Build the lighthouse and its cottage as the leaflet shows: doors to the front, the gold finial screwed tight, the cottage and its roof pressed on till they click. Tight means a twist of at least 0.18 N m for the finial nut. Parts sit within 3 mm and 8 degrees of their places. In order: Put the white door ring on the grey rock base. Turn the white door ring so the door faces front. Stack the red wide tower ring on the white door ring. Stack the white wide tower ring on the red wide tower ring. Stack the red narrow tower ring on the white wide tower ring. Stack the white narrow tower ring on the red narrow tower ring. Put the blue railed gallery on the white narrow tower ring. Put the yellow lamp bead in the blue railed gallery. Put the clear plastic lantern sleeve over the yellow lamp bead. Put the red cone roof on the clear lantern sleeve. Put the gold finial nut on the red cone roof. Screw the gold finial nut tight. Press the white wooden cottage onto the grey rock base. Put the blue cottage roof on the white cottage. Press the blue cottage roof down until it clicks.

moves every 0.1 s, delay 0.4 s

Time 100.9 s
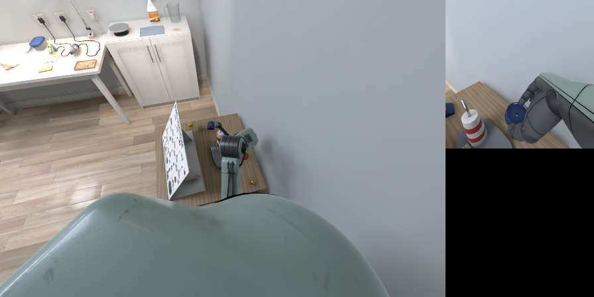C558 R517656364474590535580500560031t519522649i519589650m508554576r487551568e507664259 E535558

R477490524499478499500t499513498r500501499
R480503519499482499500
R485509514500487499500
R490510508500492499500
R495507504
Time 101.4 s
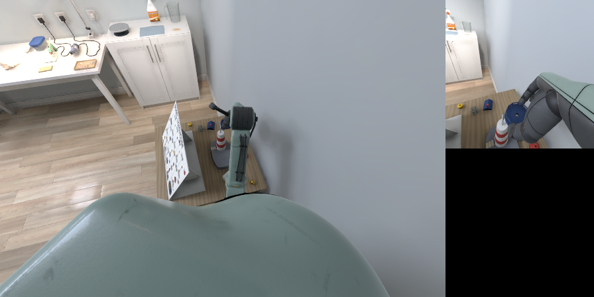C558 R503642378463591518543500590031t519522649i519589650m508554576r487551568e510657283 E535558

hold
hold
hold
R500504500t502513498
R499507500
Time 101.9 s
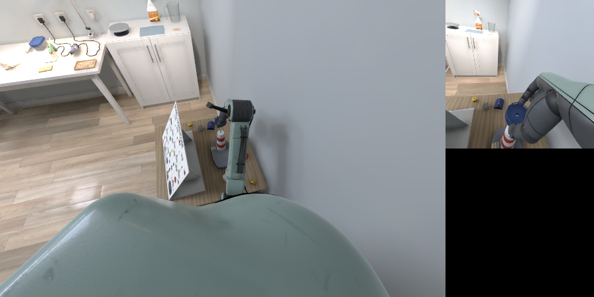C558 R498646382463592512530500595031t518522648i519589650m508554576r486552567e510656285 E535558

R499508500
R500508500
R500508500
R500506500
R500504500
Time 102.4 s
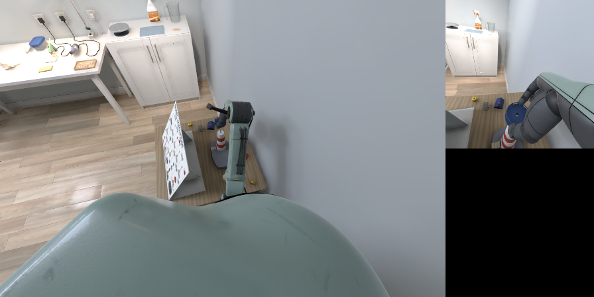C558 R498648382463592512531500595031t519522648i519589650m508554576r486552567e509657283 E535558

hold
hold
hold
R500507500500499500500
R500514500
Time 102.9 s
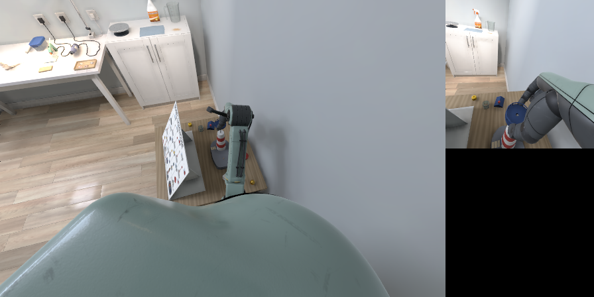C558 R498651382463592512531500595031t519522648i519589650m508554576r486552567e509657281 E535558

R500517500
R500518500
R500519500
R500519499
R500516500
R500513500
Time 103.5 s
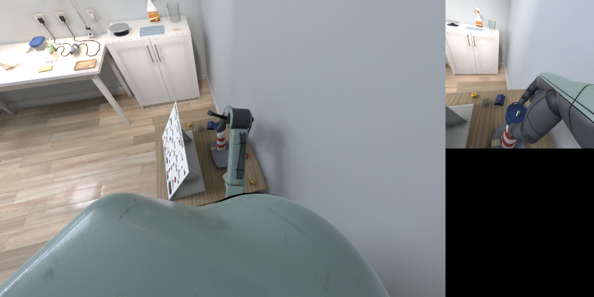C558 R498657382463592512530500596031t519522648i519589650m508554576r486552567e509659277 E535558

hold
R500501500
R500500500
hold
Rt501510499i502490499
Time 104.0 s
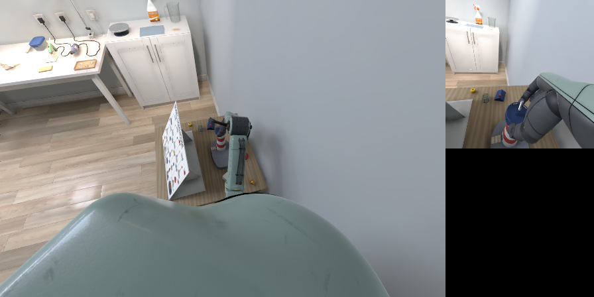C558 R498666382463592511530500595030t519522648i519589650m508554576r486552567e509660273 E535558

Rt500503500i500497500
Rt500499500i500501500
hold
Rt500499500i500501500
Rt500499500
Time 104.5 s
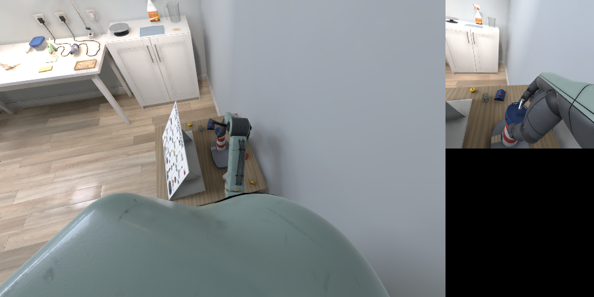C558 R498666382463592512530500595031t519522649i519589650m508554576r486552567e509660273 E535558

Rt500497500i500503500
Rt500495500i500506500m500499504r500499504
Rt501496500m500499508r500498506
Rt501498500i500503500m500498509r500499507
Rm500500508r500499507
Rm500500506r500499506
Rr500498505
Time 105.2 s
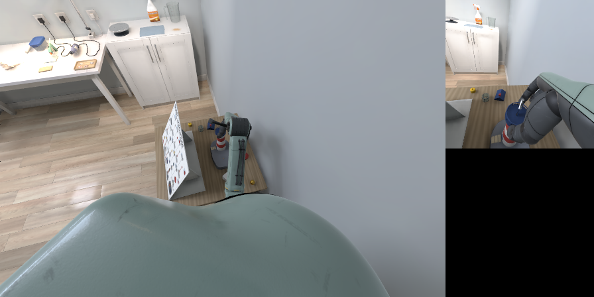C558 R498666382463592512530500595038t518517649i519595650m508553578r487551569e509660272 E535558

Rr500499503
hold
R502499499t500498500i500502500
R509494497t500497500
R518488496
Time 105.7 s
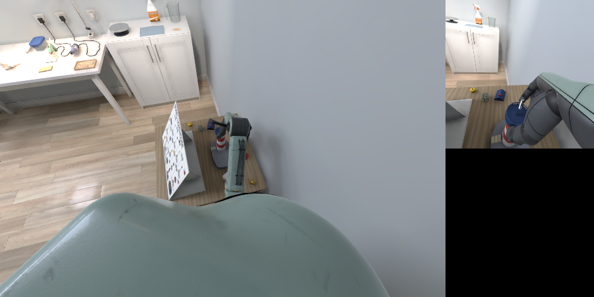C558 R498666382463592512530500595040t519516649i519597650m508552589r487548579e509660273 E535558

R526482500499497499500
R527479507499493497500t500502500i500498500
R516482524498486493500t500506500i500495500
R501487540498479490500t500510500i500491500
R487494546499476488500t500512500i500489500
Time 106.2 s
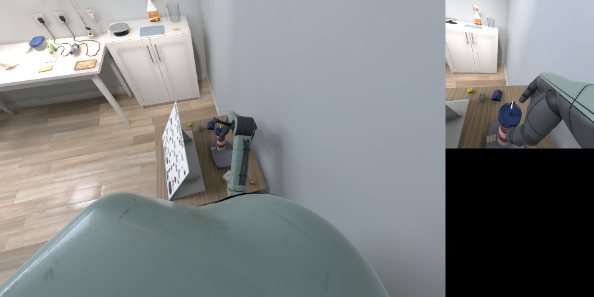C558 R505661382463592511528500596043t519513649i519598650m508552589r487548580e512659276 E535558

R476502544500476487500t500502500i501497500
R469507540502476487500t500505499i501493499m500500498r500500498
R465510537504476487500t500499500i500498500m500500501r500500501
R464515533505475489500t500503500i500497500r500500501
R463519530505474491500t501500500m500500501r500500501
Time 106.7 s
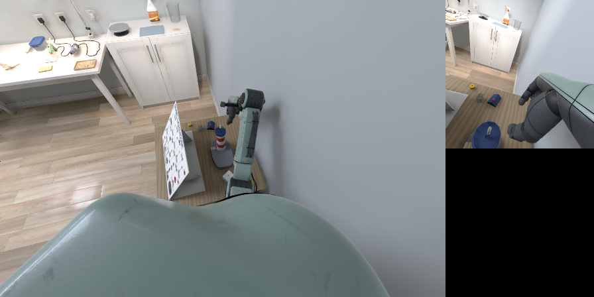C558 R505656400480598497490501600027t519524649i519588650m508552589r487548580e514647300 E535558

R462522526505474493500t501506499i501494499m500500498r500500498
R462524521505474495500t500502500i500499500m499500500r500500499
R464525517505475497500t500502500i500498500
R466524514506477498500t499498501i499502501r500500501
R466525512508479496500t500500501m500500501
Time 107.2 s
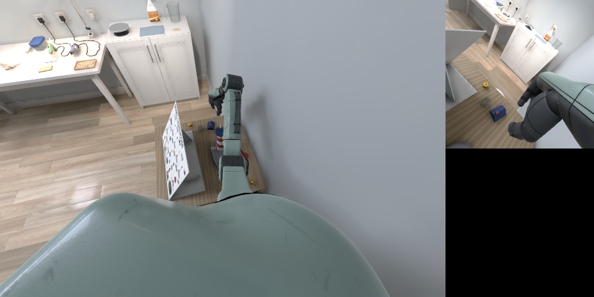C558 R486665419501600498444502583024t520526648i520585650m508552589r487548580e507634316 E535558

R462528510513480492500
R460530508518481491500
R462531506519483492500
R466528505518485494500
R472524504516487495500
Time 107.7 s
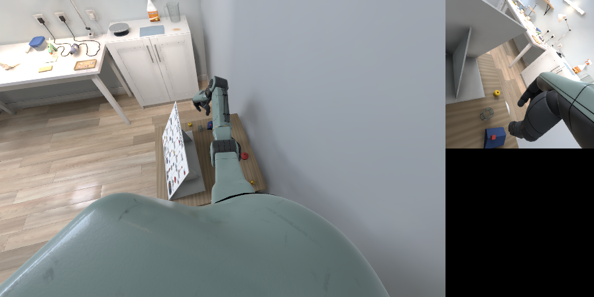C558 R467679428509599514414501551023t520527649i520585650m508552590r487548579e499625323 E535558

R478520502512490497500
R484515501509493498500
R489509500506495499500
hold
R500501500
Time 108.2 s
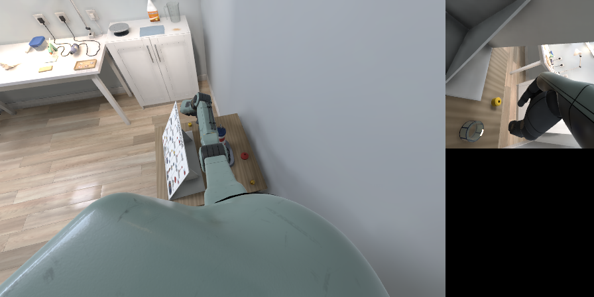C558 R450692432512589545403500526022t520527649i520585650m508552590r487548580e491628320 E535558

hold
R500500500
hold
hold
hold
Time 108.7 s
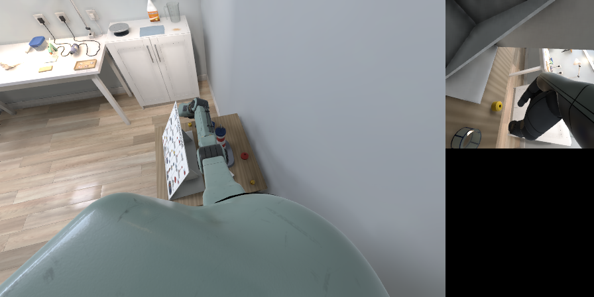C558 R448694433511586550402500522022t520527649i520585650m508552590r487548580e490628319 E535558

hold
R500500500501500500500
hold
hold
hold
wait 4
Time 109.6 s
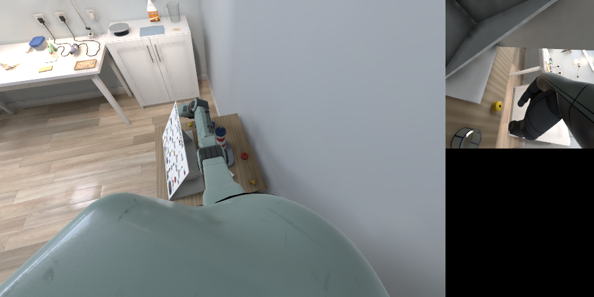C558 R447694433511586550402500522022t520527649i520585650m508552590r487548580e490629319 E535558

hold
hold
R500499500
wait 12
R498508496
R495516493500499500500t500502499i500497499
R495519491i500497500
R496519491500500500500
R498518492i500499500
R499514493
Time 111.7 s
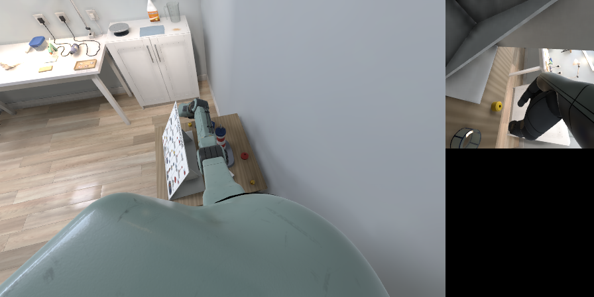C558 R447697432511586550402500522022t520527649i520585650m508552590r487548580e489630318 E535558

R499507496
hold
hold
Ri500498500
Rt499503500i500495500
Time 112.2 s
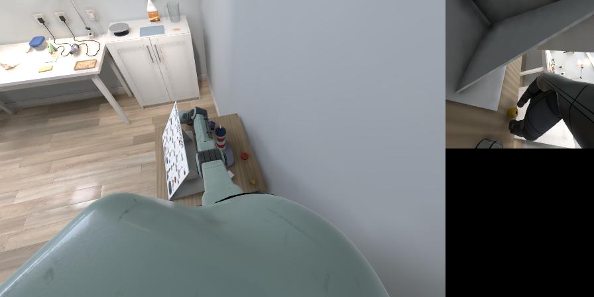C558 R445706428511586550402500521019t520530648i520583650m508552590r487548580e489632316 E535558

hold
Ri501495500
Rt500503500i501495500
Ri500495500
Rt500503500i500495500
Rt500503500i500495500
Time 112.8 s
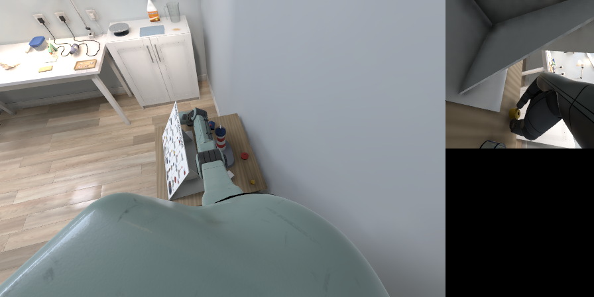C558 R445706428511586550402500521014t519532648i520578650m508552590r487548580e489632316 E535558

Rt500501500i500497499
Rt501505499i501494498m500500497r500500498
Rt501509498i501491497m500499496r500500496
Rt501510497
Rt501511497i501491497m500500496r500500496
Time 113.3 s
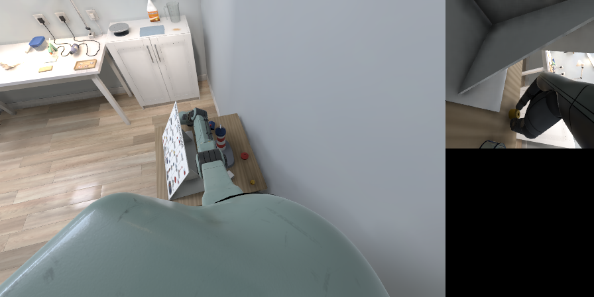C558 R445706428511586550402500521010t519534649i521574651m508552590r487548580e489632316 E535558

Rm500500496r500500497
Rt501510498i502490497m500500496r500500497
Rm500500496r500501497
hold
R501499501m500500496r500501497
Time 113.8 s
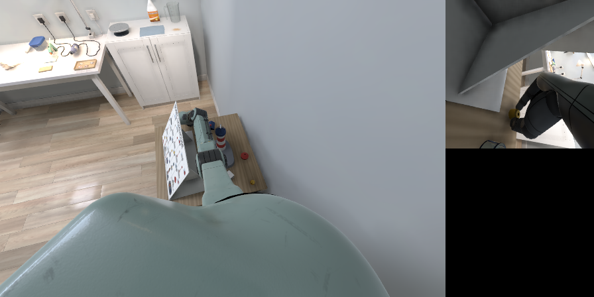C558 R445706428511586550402500521009t519535648i521573650m508552584r487549574e489632316 E535558

R502490504
R506480508499500500500m500501497r500501497
R515473510496502501500
R526471509491505502500
R537475504486508504500m500501498r500501499
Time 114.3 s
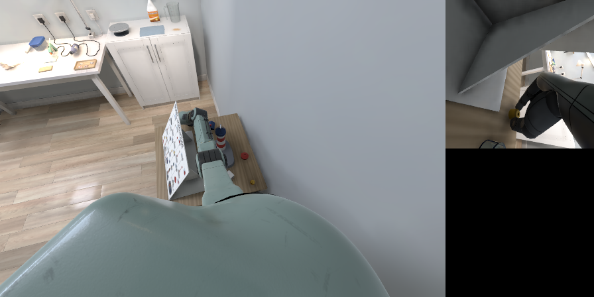C558 R446704428511586550402500521009t519535648i522573650m508552579r487550570e489632316 E535558

R541481498483510505500
R531484493489509503500
R518484490498507500500
R512486487501506499500
R511485488502505498500
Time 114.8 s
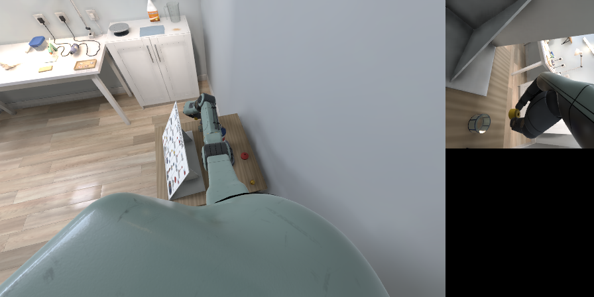C558 R461691430510594532405499532009t519535648i522573650m508554576r486551568e496626322 E535558

R512483486503506498500
R514479482503507498500
R514475480503508498500
R515471477503508498500
R517469474503508497500
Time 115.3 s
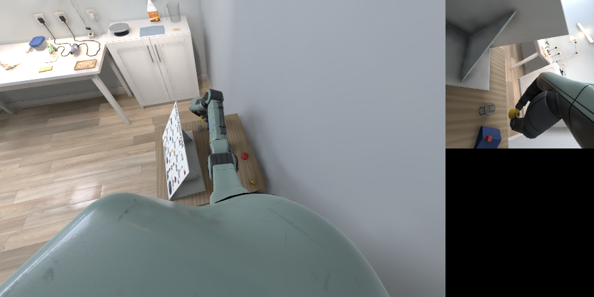C558 R469682424515594532410500543010t519535648i522573650m508554575r486551568e499637312 E535558

R518467472503508497500
R518466470503508497500
R518466470502508497500
R518466470502508497500
R519467470502508497500
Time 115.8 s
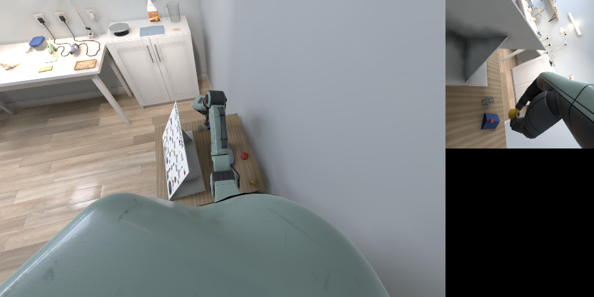C558 R479665411523591536417499556010t519535648i522573650m508554575r486551568e501647300 E535558

R519468469502507497500
R519477469501507497500
R518490470501507497500
R514500476500506498500t502510498i501491498
R510505483499504499500
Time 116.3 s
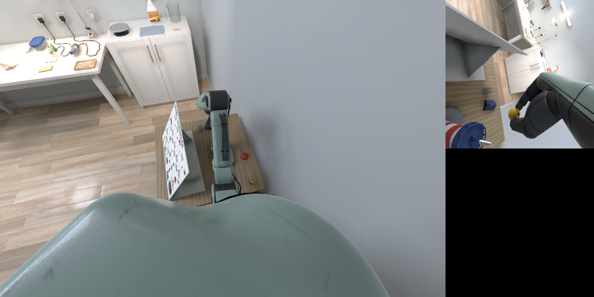C558 R489646394532587537426499567010t519535648i522573650m508554575r486551568e502652292 E535558

R505505491
hold
R500500500
hold
hold
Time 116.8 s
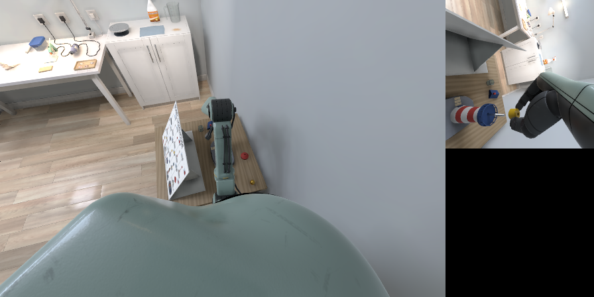C558 R496644382537586535432500573009t520535648i522573651m508554575r486551568e503656285 E535558

R500503500
R500506500
R500508500
R501508499
R501507499
R500507500501500500500
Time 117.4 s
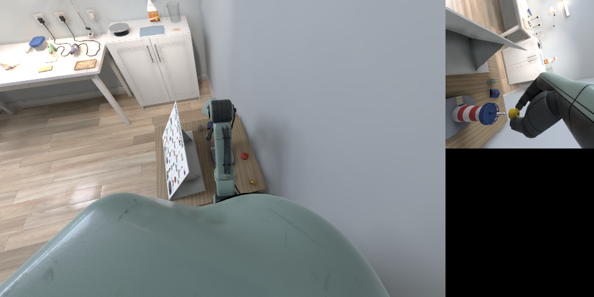C558 R496645382538586535432500573009t520535648i522573651m508554575r486551568e503656284 E535558

R500505500
hold
R500500500
hold
hold
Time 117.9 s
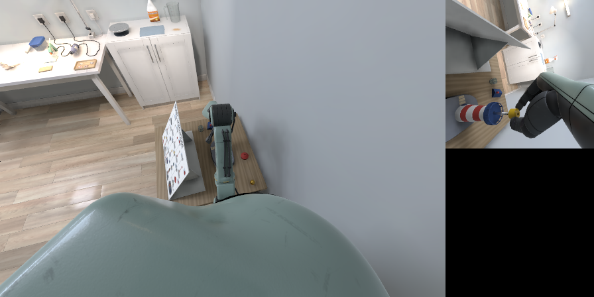C558 R496650382538586535432500573009t520535648i522573651m508554575r486551568e503657281 E535558

R500506500
R500514500
R500520500
R500522500
R500520500
R500517500
R500511499
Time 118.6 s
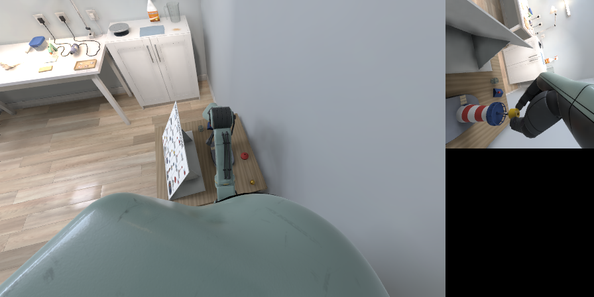C558 R496654382538586535432500573009t520535648i522573651m508554575r486551568e504659277 E535558

hold
hold
Rt501508498i501491497
Rt500503499i500496499
Rt500499500i500501500
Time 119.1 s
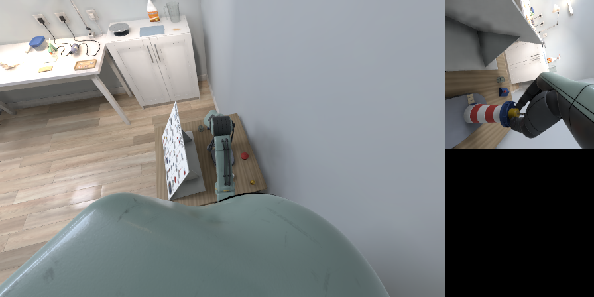C558 R496663382538586535432500573009t520535648i521573651m508554575r486551568e504660273 E535558

hold
Rt500499500i500501500
Ri500501500
R500501501t501497500i500503500
Rt501496500i500504500
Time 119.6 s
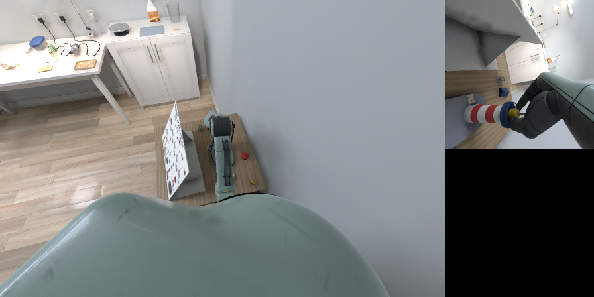C558 R496662382538586535432500573011t520534648i521574651m508554575r486551568e504660273 E535558

Rt501496500i500505500
Rt500495501
Ri499505501
Rt501495501i499505501
Rt501495501i499506502
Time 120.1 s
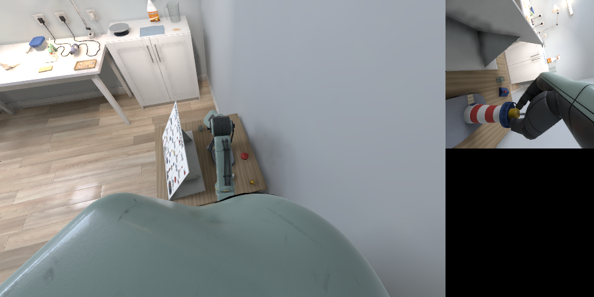C558 R496662382538586535432500573012t520533648i522575650m508554575r486551568e504660273 E535558

Rt501494501
hold
Rt501493501i499507501
hold
R500501500t501492501i499508501
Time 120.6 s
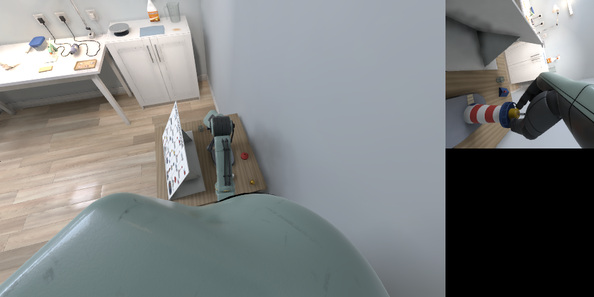C558 R496662382538586535432500573012t520533648i521575650m508554575r486551568e504660273 E535558

R501494500t500489501i498513501m500500502r500499504
R501484501t500488501i498514500m500499508r500499506
R504474510498499501500t499497500i499504499m500499507r500499506
R507470521496497503500t499502500i500498499m500500507r500499507
R503480534494494506500t499501500i500499500m500500507r500499506
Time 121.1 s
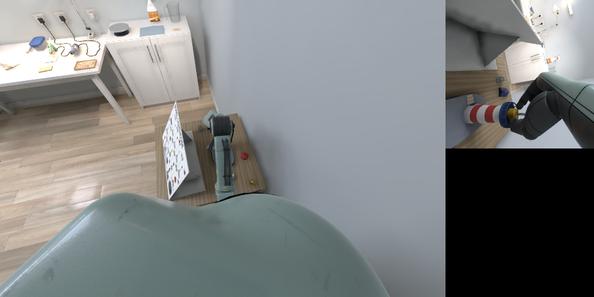C558 R496661382538586535432500573021t521528649i520582651m508554576r487551568e504660273 E535558

R497496542492492508500t500498500i500503500m500500506r500499505
R487512541494494506500t500498500m500499504
R478524535497497503500m500500502r500499501
R473531528
R471534524501500501500
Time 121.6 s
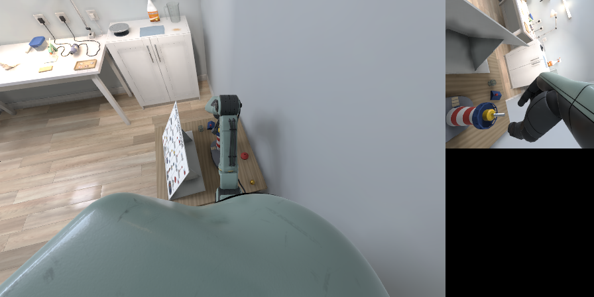C558 R497651396528591530426501568027t519524649i519588650m508552587r487549578e506651295 E535558

R471537521500501501500
R472539518500501501500
R472540516501501502500
R471540514501501502500
R473536511
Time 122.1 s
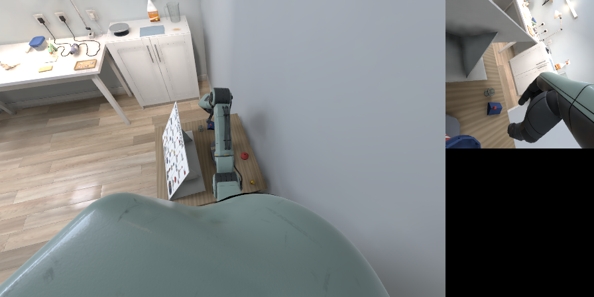C558 R483668412525593526425502566030t519523649i519590650m508552589r487548579e502646302 E535558

R477531509
R483524507501500501500
R487518504
R493510502
hold
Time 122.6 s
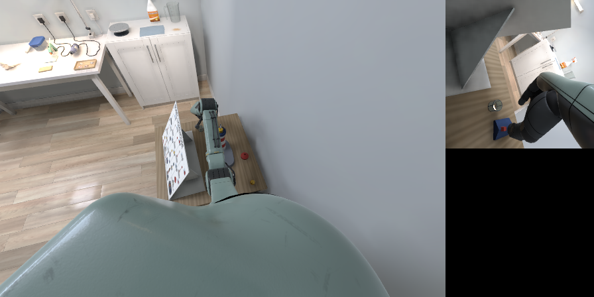C558 R469688419524594525426501567030t519523649i519590650m508552589r487548579e496644304 E535558

hold
R500500499500500500500
hold
R499501500t500502500i500499500
R499506499t500503500i500498500
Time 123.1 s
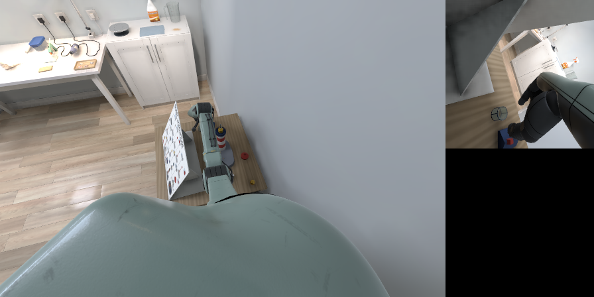C558 R465693421523594525426500567030t519523649i519590650m508552589r487548579e494643305 E535558

R498513498t501507499i501494499m500500499r500500499
R498518497t500501500i500498500m500500501r500500501
R498520497i500499500
R498518498m500500501r500500501
R498516498
R499509498
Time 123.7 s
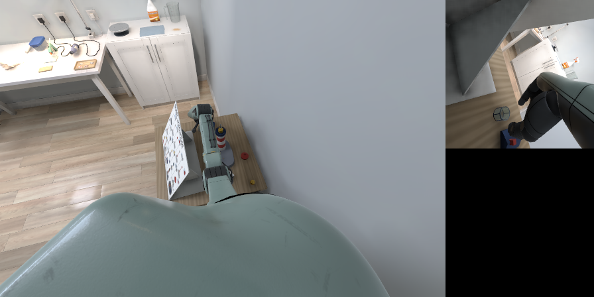C558 R465697420523594525426500567024t520527649i520587650m508552589r487548579e494643305 E535558

R500503499
hold
Rt500502500i500499500
Rt500506500i500496500
Ri500495500
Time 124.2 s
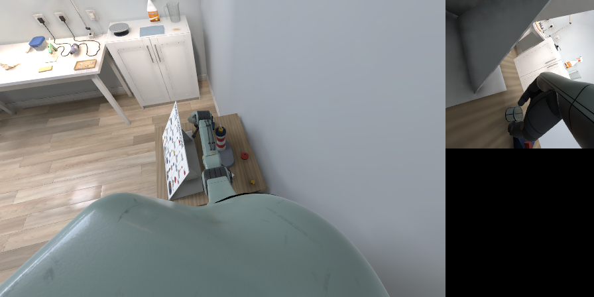C558 R464705419523594525426500567026t520525649i520587650m508552590r487548580e494644304 E535558

Rt500505500
Rt500505500i501495500
Rt500505500i501495500
Ri500495500
Rt500503499i500497499m500500499r500500499
Rt500507498i500494498m500500497r500500497
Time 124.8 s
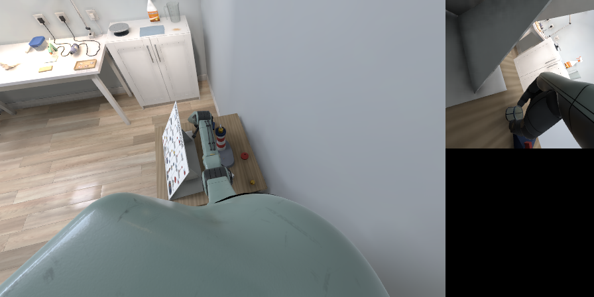C558 R464705419523594525426500567017t520531649i520583650m508552590r487548580e494644304 E535558

Rt500510497i501490497m500499496r500500496
Rt501510497i501491498m500500496
Rt501510498i501490498m500500496r500500496
Rt501510498m500500496
Rm500500496r500500497
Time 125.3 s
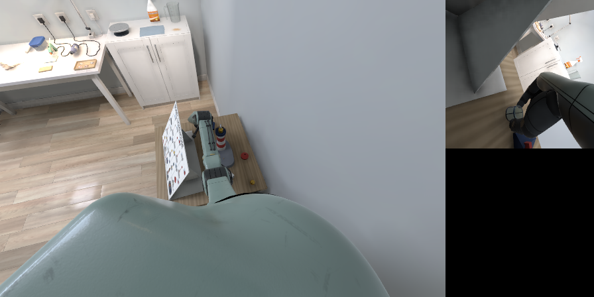C558 R464705419523594525426500567014t520533649i520581650m508552588r487548578e494644304 E535558

Rm500500496r500501497
R500499500
R500491499m500500496r500501497
R501480499
R506468494m500501497r500501497
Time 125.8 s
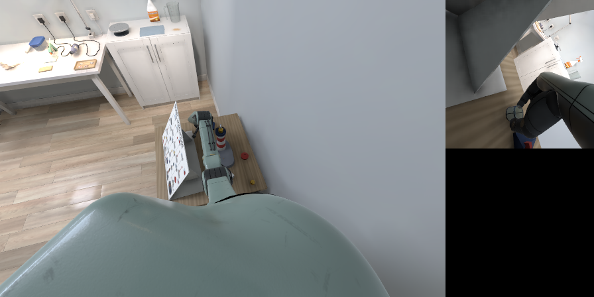C558 R464705419523594525426500567014t520534649i520581650m508552582r487548573e494644304 E535558

R512460487499501500500
R517458480
R521460476499501501500m500501499r500502499
R520460476499502501500
R517458478499503500500
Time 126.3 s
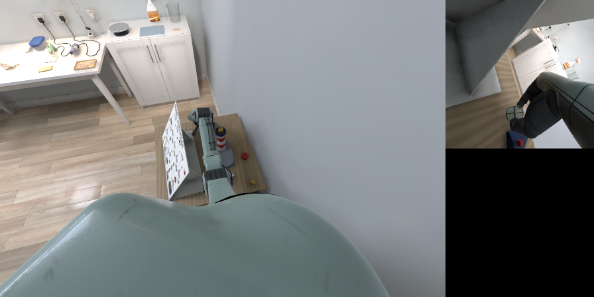C558 R466694417523594525426500568014t520534649i520581650m508553577r487550569e495646301 E535558

R515456480
R515455481498502499500
R516455480498504499500
R518457478499506499500
R521460477499508499500
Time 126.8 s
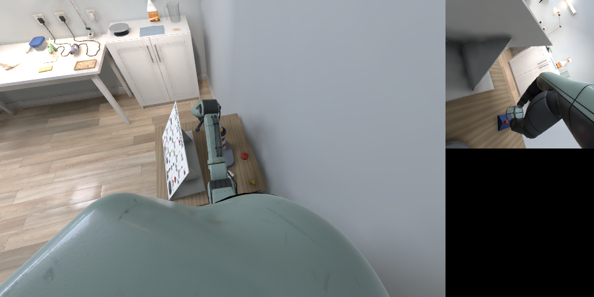C558 R475671405523594525428499570015t520534649i520581650m508554576r487552568e499650295 E535558

R524463475499510499500
R525474475499510499500
R525488477499509499500
R521499481499506499500
R516504487499504500500
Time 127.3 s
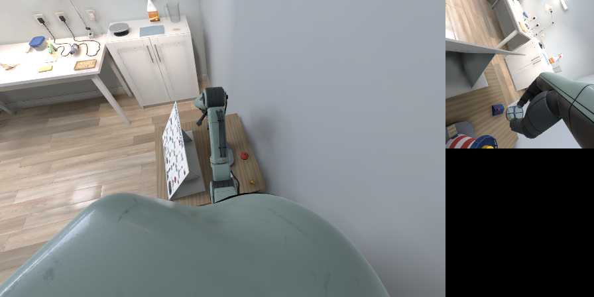C558 R486647392526594522436499577015t520534649i520581650m508554576r487552568e501650296 E535558

R509504493
hold
hold
R500500500500500499500
R500500500
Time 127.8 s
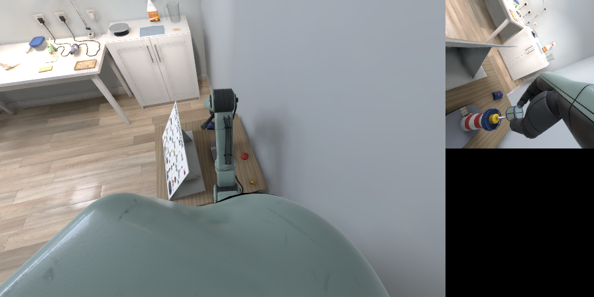C558 R497643382528594519446499584015t520534649i520581650m508554576r487552568e504652292 E535558

hold
R500508500
R500518501
R501523501
R501523500
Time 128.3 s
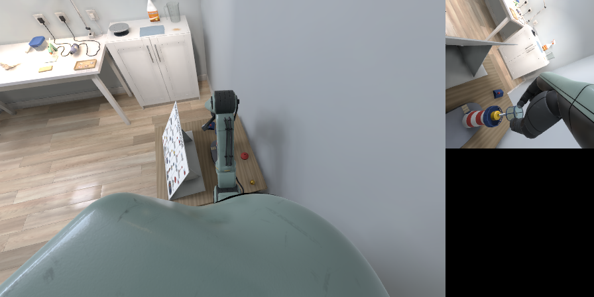C558 R497644382529594518446500584015t520534649i520581650m508554576r487552568e504652292 E535558

R500519500
R500515500
R500512500
R500512499
R500511500
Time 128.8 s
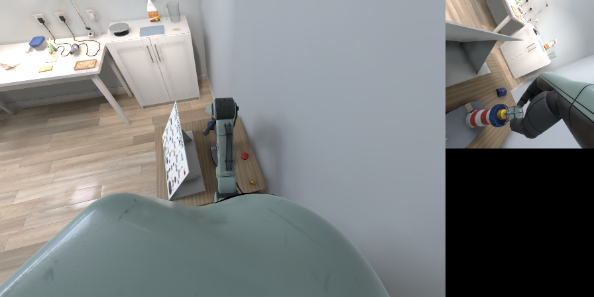C558 R497654382529594518446500584015t520534649i520581650m508554576r487552568e504656284 E535558

R500510500
R500506500
hold
hold
Rt501508498i501491498
